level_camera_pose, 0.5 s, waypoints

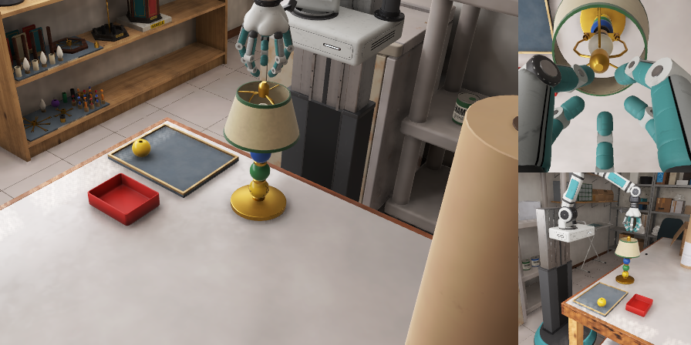R 35 596 1295, 0 100 0, -1 0 -100, 43, tips 0 -30 146, 28 -9 147, 17 24 147, -17 24 147, -29 -9 146. Base. Camera 1005, 2 57 82, 100 -4 0
R509649574500600500499500400043t500500500i500500500m500500500r500500500l500500500 B500500500

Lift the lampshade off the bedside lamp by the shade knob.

R509658577500600500498500400043
